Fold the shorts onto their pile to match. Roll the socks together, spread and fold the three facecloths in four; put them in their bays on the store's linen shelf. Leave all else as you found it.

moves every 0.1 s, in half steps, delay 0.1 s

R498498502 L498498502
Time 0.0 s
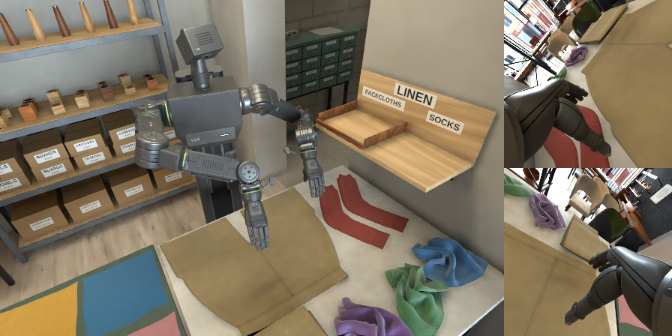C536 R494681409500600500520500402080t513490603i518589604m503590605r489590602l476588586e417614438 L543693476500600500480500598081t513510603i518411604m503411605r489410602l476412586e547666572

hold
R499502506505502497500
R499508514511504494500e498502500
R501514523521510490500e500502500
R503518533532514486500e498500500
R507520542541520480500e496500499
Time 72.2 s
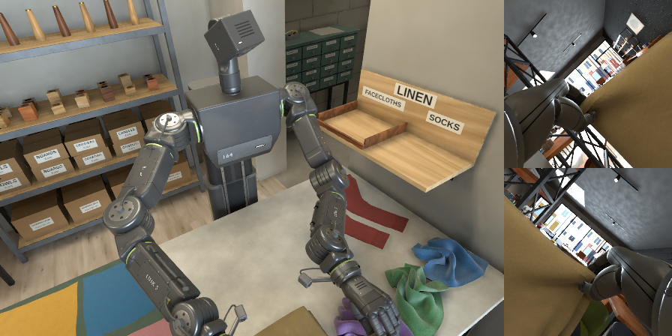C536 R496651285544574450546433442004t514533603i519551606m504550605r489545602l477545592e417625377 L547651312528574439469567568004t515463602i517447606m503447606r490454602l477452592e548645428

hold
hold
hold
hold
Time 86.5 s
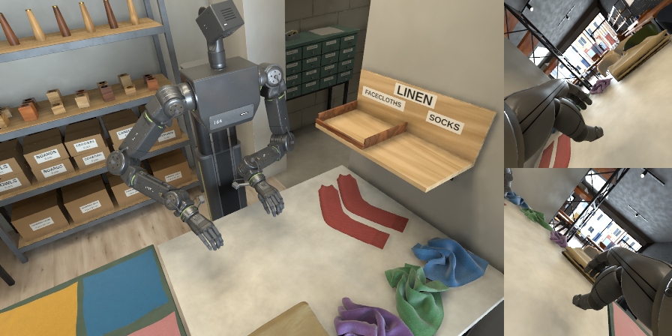C536 R456696416537586466559450437042t512512605i518566605m504567605r490567602l477569592e365657487 L504696448527586457455550574041t512488605i518433605m503434606r489433602l477431592e524682547

hold
hold
hold
L515506516504502501500e502502521
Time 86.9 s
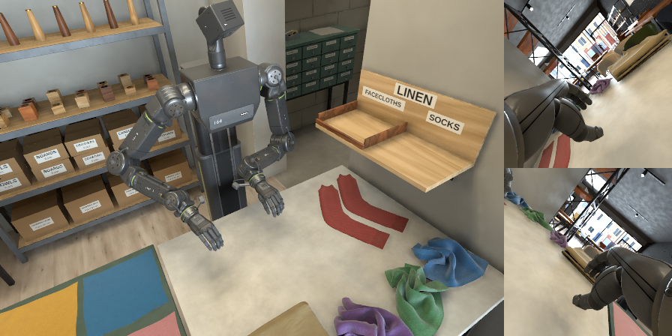C536 R456697416537586466559450437042t512512605i518566605m504567605r490567602l477569592e365657487 L504696448526586457455550574041t512488605i518433605m503434606r489433602l477431592e524682547

L530512529510506502500m500499500e506504540
L551522548516508501500e519502562
L564528561520510502500t500501500i500499500r500499500e525498575
L573532569522512503500e543492577
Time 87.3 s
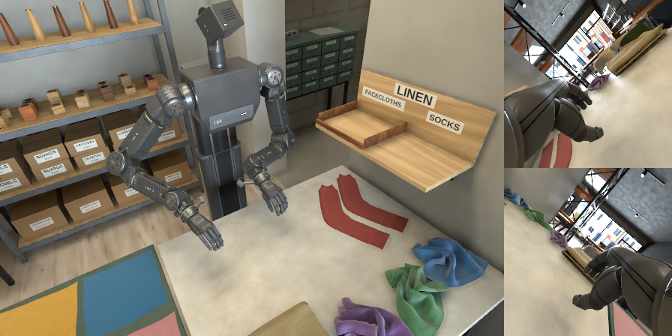C536 R456697416537586466559450437042t512512605i518566605m504567605r490567602l477569592e365657487 L510699454524590463458544579042t512488605i518433605m503433606r489433602l477431592e526682555

L577532570524514503500l500499500
L576532572524514501500
L579530570526514502500
L578530572525512499500
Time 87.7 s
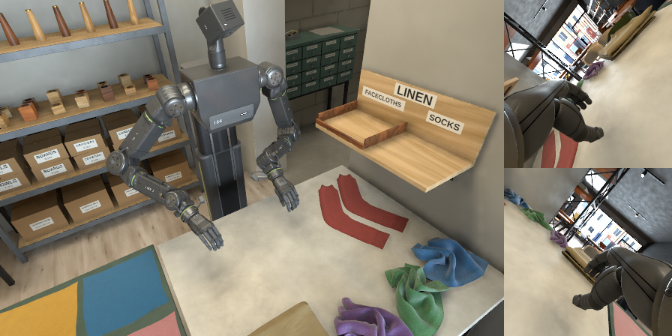C536 R456697416537586466559450437042t512512605i518566605m504567605r490567602l477569592e365657487 L522705465520594473464533587043t512489605i518433605m503433606r489432602l477430592e536679567

L578528572523514499500
L576528574520514494500e584448557
L576526574520516492500e582440555
L576526574519516490500e578434554
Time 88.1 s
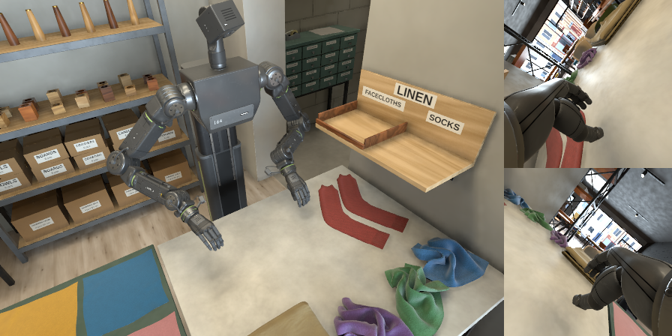C536 R456696416537586466559450437042t512512605i518566605m504567605r490567602l477569592e365657487 L535710477521596483471523593043t512489605i518433605m503433606r489432602l477430592e549672576

L574526572518516492500
L564520561514514491500
L549514548511512494500
L530508529
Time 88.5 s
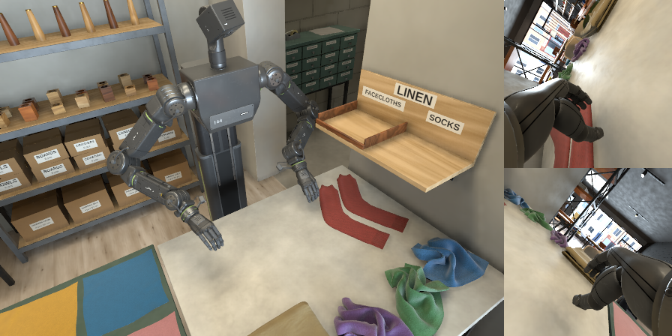C536 R456696416537586466559450437042t512512605i518566605m504567605r490567602l477569592e365657487 L545713486524597489479516597043t512489605i518433605m503433606r489432602l477430592e557664582

hold
hold
hold
hold
hold
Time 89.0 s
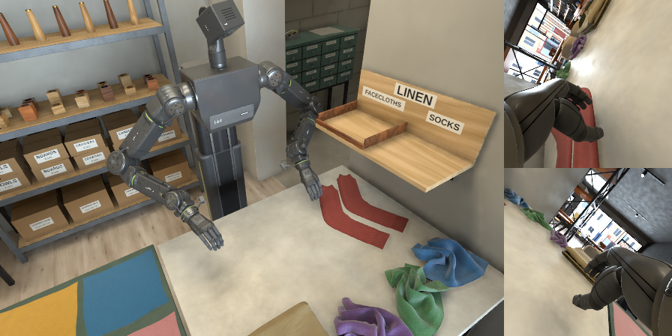C536 R456696416537586466559450437042t512512605i518566605m504567605r490567602l477569592e365657487 L547714489524597491482514597043t512489605i518433605m503433606r489432602l477430592e561660585

hold
L498500502
hold
hold
L498498502
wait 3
L512500513503504497500
L527502524505508495500
L545506538510512494500
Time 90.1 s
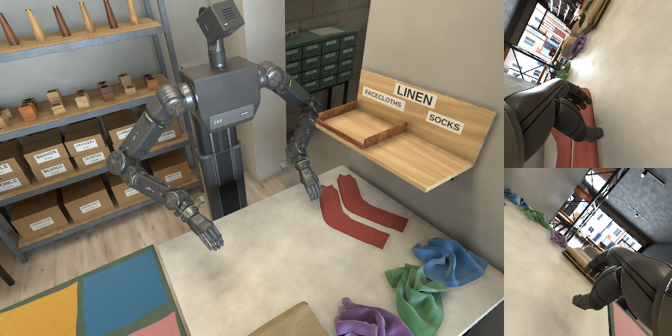C536 R456696416537586466559450437042t512512605i518566605m504567605r490567602l477569592e365657487 L548714490525596491483513598043t512489605i518433605m503433606r489432602l477430592e562658585

L559510550511514494500
L566512555514516493500
L570514556514516493500
L570518554514514493500
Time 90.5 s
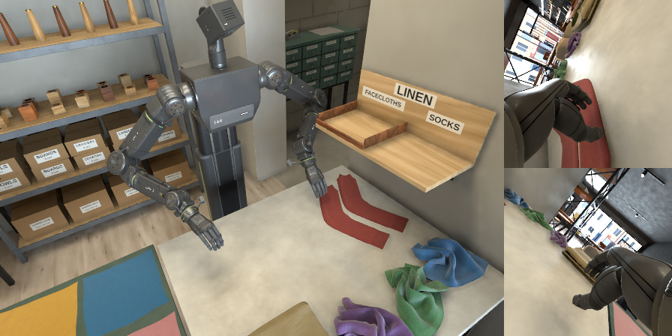C536 R456696416537586466559450437042t512512605i518566605m504567605r490567602l477569592e365657487 L556716496527596494490509599043t512489605i518433605m503433606r489432602l477430592e567651588

L567522551512512492500
L556520543510510494500
L544516532507508495500
L526510520
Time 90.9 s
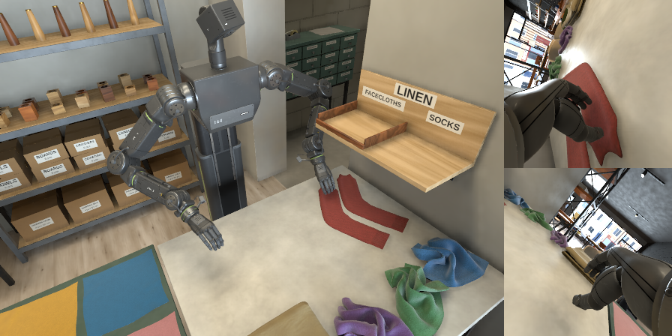C536 R456696416537586466559450437042t512512605i518566605m504567605r490567602l477569592e365657487 L567719505531595499498502600043t512489605i518433605m503433606r489432602l477430592e573640591

hold
L503502505
hold
hold
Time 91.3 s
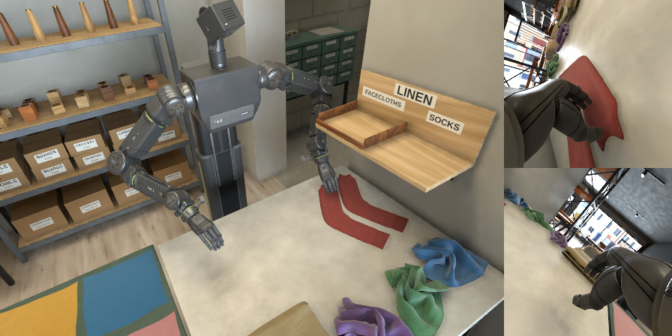C536 R456696416537586466559450437042t512512605i518566605m504567605r490567602l477569592e365657487 L570720507532595500499500600043t512489605i518433605m503433606r489432602l477430592e573639591

L498500498
L497502495
L496506491
L494506489
L494506489
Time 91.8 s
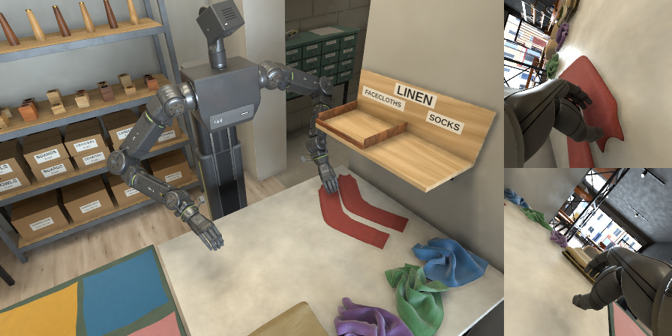C536 R456696416537586466559450437042t512512605i518566605m504567605r490567602l477569592e365657487 L570721506532595500499500600043t512489605i518433605m503433606r489432602l477430592e573641591

L496504491
hold
L498500498
hold
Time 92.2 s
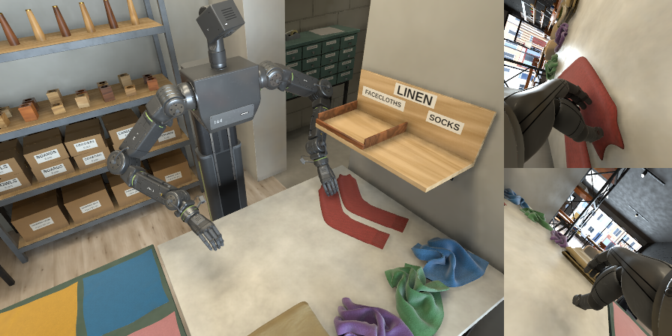C536 R456696416537586466559450437042t512512605i518566605m504567605r490567602l477569592e365657487 L569722504532595500499500600043t512489605i518433605m503433606r489432602l477430592e572642590

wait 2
L500500502
L500502502
L502504502
L502504500
L502504500
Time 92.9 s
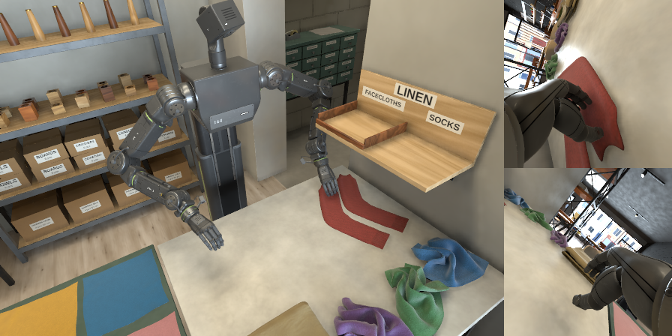C536 R456696416537586466559450437042t512512605i518566605m504567605r490567602l477569592e365657487 L569722504532595500499500600043t512489605i518433605m503433606r489432602l477430592e572642590

L500504500
L500504502
L500504502
L500504502
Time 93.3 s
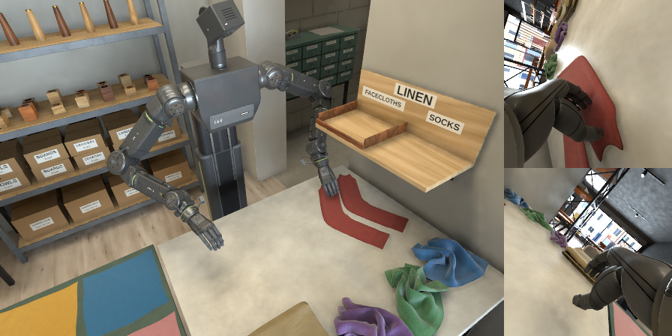C536 R456696416537586466559450437042t512512605i518566605m504567605r490567602l477569592e365657487 L570723504532595500499500600043t512489605i518433605m503433606r489432602l477430592e572643590

hold
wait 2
Lt501497500i500501500m500501500r500505500l500504500
L502504500t501492499i500504500m500502499r500506500l500507500
L500504498t501488498i500506499m500504499
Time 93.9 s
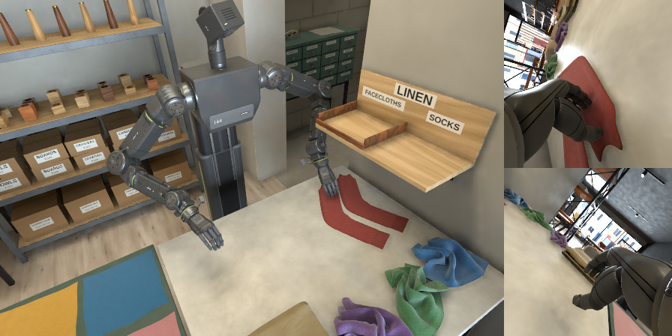C536 R456696416537586466559450437042t512512605i518566605m504567605r490567602l477569592e365657487 L570723504532595499500501600040t513486605i517433605m503434605r489436602l477434592e572643590

L501502496t501488498i500507499m500504499r500504500l500504499
L501502496t500491498i500507499m500504499r500504500l500503500
L501502496t500494499i500506500m500504500r500504500l500503500
L500504498t500496499i500505500m500504500r500504500l500504500
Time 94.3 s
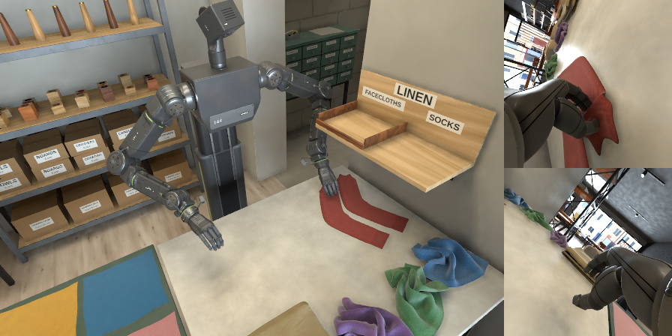C536 R456696416537586466559450437042t512512605i518566605m504567605r490567602l477569592e365657487 L570723503532595500499500600021t513474602i517441604m503439604r489441602l477439592e572644589

L498504498t500496500i500504500m500504500r500503500
L498504498i500504500m500503500r500503500l500503500
L498504498t500497500i500504500m500503500r500503500l500503500
L500504498t500497500i501504500m500503500r500503500l500503500
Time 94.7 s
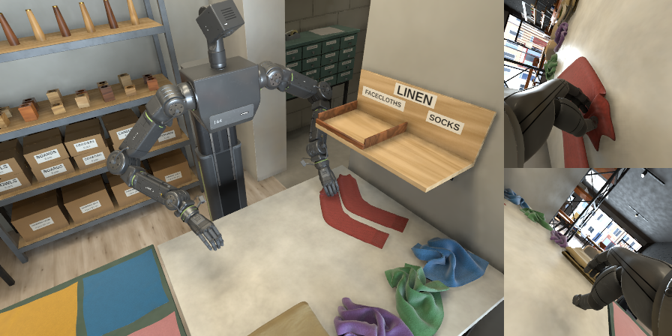C536 R456696416537586466559450437042t512512605i518566605m504567605r490567602l477569592e365657487 L570723502532595500499501600014t513470602i517444604m503443604r490445602l477443592e572644589

L500504498t500496499i501504499m500503500r500503500l500503500
L500504498i501504499m500503500r500503500l500503500
L498504498t500497499i500504500m500503500r500503500l500503500
L498502498
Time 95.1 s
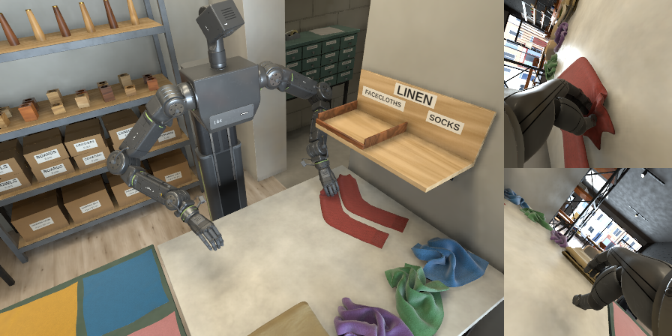C536 R456696416537586466559450437042t512512605i518566605m504567605r490567602l477569592e365657487 L570724501532595500499501600006t513466602i517449604m503447604r490449602l477447592e571645588

L498502498t500498500i500502500m500502500r500502500l500502500
L500504498t500497500i500502500m500502500r500502500l500502500
L501504496
Lt500497499i500502500m500502500r500502500l500502500
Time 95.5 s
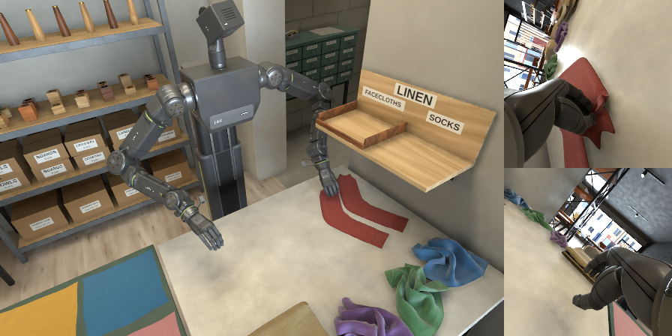C536 R456696416537586466559450437042t512512605i518566605m504567605r490567602l477569592e365657487 L570724500532595500499500600002t513465602i517452604m503449604r490451602l476449592e571645588

Lt501496499i500502500m500502500r500502500l500502500
hold
Li500502500l500502500
Lt501495499m500502500r500502500
Li500503499
L500504502l500501500
Lt501494498m500502499r500501500
Li500504499r500501500l501501500
hold
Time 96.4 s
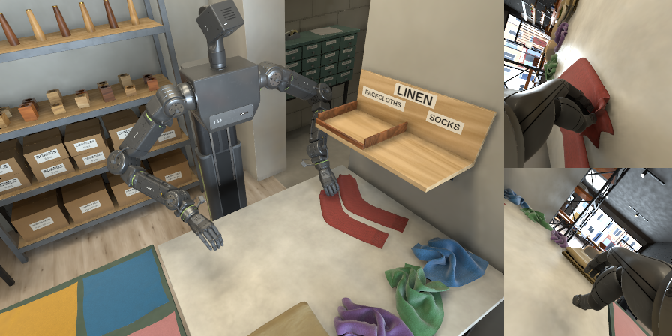C536 R456696416537586466559450437042t512512605i518566605m504567605r490567602l477569592e365657487 L570723500532595500499500600000t513465603i517452604m503452604r490455602l477453592e571646587

hold
L485490493495496503500
L471476483491492504500
L450460468484490507500
L433452459482488508500l500501500
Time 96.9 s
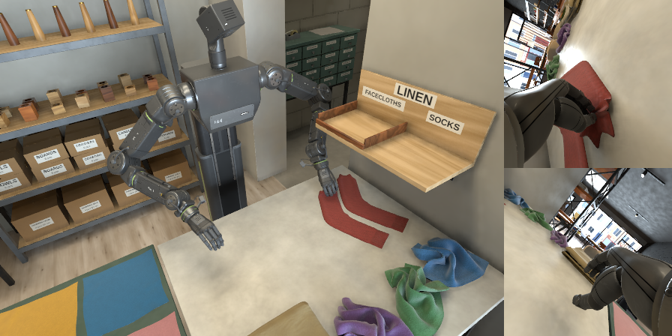C536 R456696416537586466559450437042t512512605i518566605m504567605r490567602l477569592e365657487 L566721497530595497496504600000t513465603i517452604m503453604r490455602l477454592e570647588

L423454448481488510500
L419462441483490511500
L418470433483492511500
L417474429485494511500
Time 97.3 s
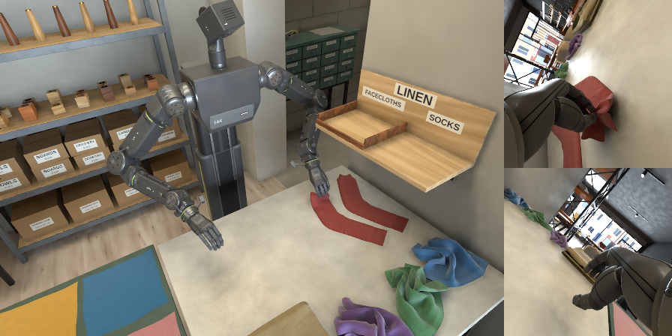C536 R456696416537586466559450437042t512512605i518566605m504567605r490567602l477569592e365657487 L555715490526596490490512599000t513465603i517452604m503453604r490455602l477454592e566653586

L418476427485494511500
L418474427486494509500e451564444
L418474427486496507500
L416472424487496505500
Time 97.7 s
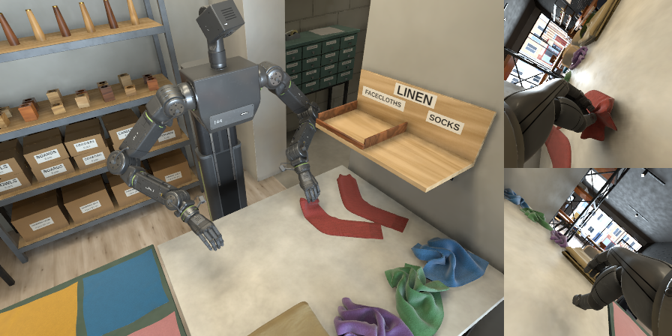C536 R456696416537586466559450437042t512512605i518566605m504567605r490567602l477569592e365657487 L541711476520596483486520597000t513464603i517452604m503453604r490455602l477455592e556667576

L415470422485498505500
L413470422485498505500
L415468422485498505500
L417468422487498503500
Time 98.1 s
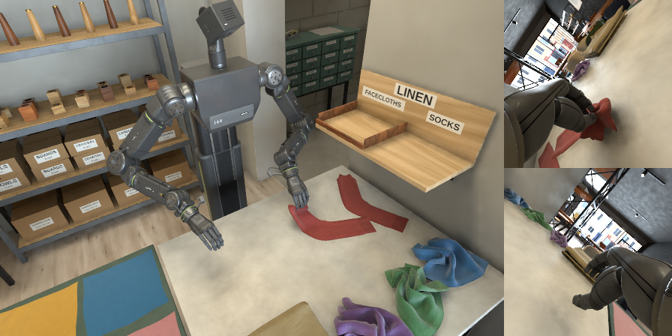C536 R456696416537586466559450437042t512512605i518566605m504567605r490567602l477569592e365657487 L527706463518595476484527595000t513464603i517452604m503453604r490455602l477455592e546675565

L423466422487496503500e437530423
L429464423487496503500
L443460424485498505500
L453456424487498505500
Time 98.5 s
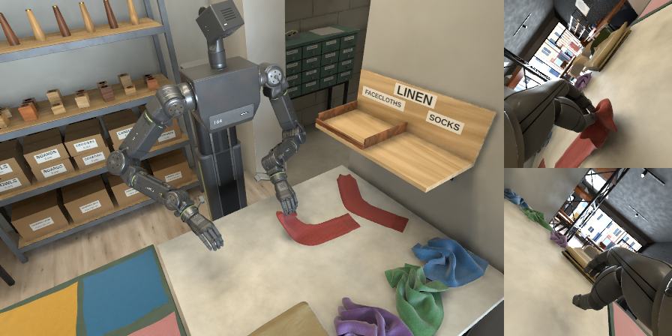C536 R456697416537586466559450437042t512512605i518566605m504567605r490567602l477569592e365657487 L515701450517594470481533592000t513464602i517452604m503453604r490455602l477455592e536680553

L467450425487498503500
L475444425489498502500
L482436424492498500500
L484428423492500500500
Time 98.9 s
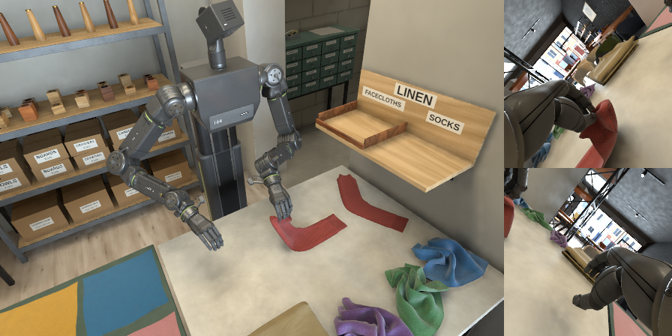C536 R456696416537586466559450437042t512512605i518566605m504567605r490567602l477569592e365657487 L511692437516592464480538590000t513464602i517452604m503453604r490455602l477455592e530679541

L487422421492500500500
L490416422492500500500e486470413
L492412423492498500500e489466412
L496408423491498502500
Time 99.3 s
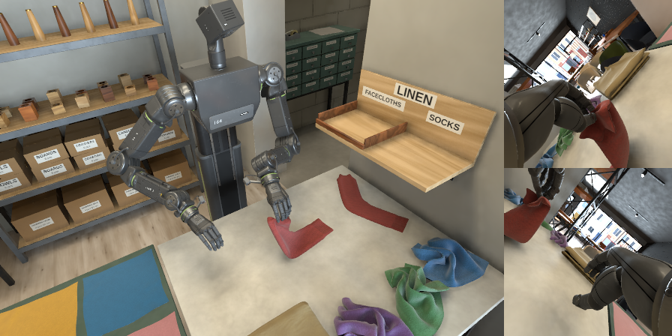C536 R456697416537586466559450437042t512512605i518566605m504567605r490567602l477569592e365657488 L509680424516591461479542588000t513464602i517452604m503453604r490455602l477455592e528675527

L500408426491498502500
L504406427492498500500e513442415
L509408432e527432416
L515410434496498499500e541420415
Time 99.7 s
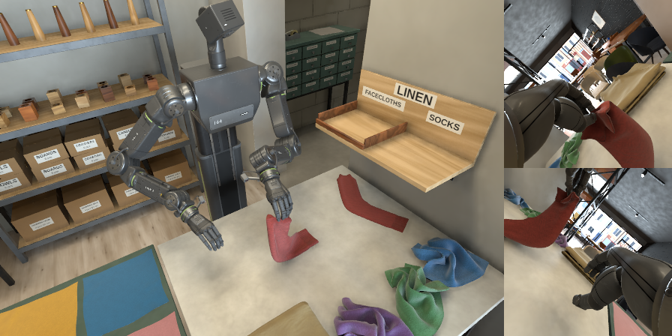C536 R456696416537586466559450437042t512512605i518566605m504567605r490567602l477569592e365657487 L509667413516589458478545587000t513464602i517452604m503453604r490455602l477455592e527670516

L518410436498498502500e544410420
L522410437500498502500e545400424
L527408440502498502500e540398431
L533406444e534396438
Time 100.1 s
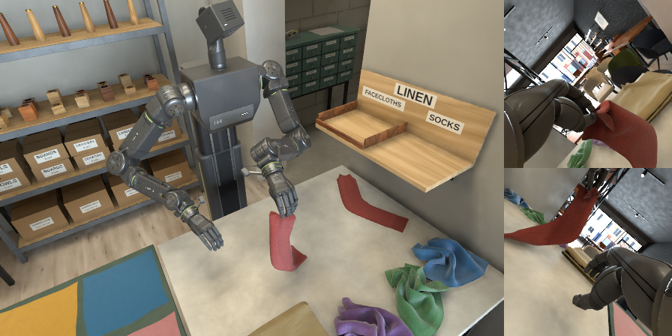C536 R456697416537586466559450437042t512512605i518566605m504567605r490567602l477569592e365657488 L512651401517589458477545586000t513464602i517452604m503453604r490455602l477455592e535652500

L536404447502496500500e527396444
L540406449502496500500e523396452
L536420459e518408463
L529436470e514428474
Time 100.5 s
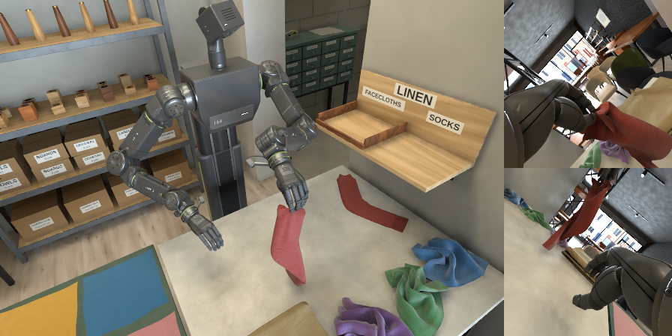C536 R456697416537586466559450437042t512512605i518566605m504567605r490567602l477569592e365657488 L518637392517590460475544587000t513464602i517452604m503453604r490455602l477455592e539636492

L520460484e505458485
hold
L504492499
hold
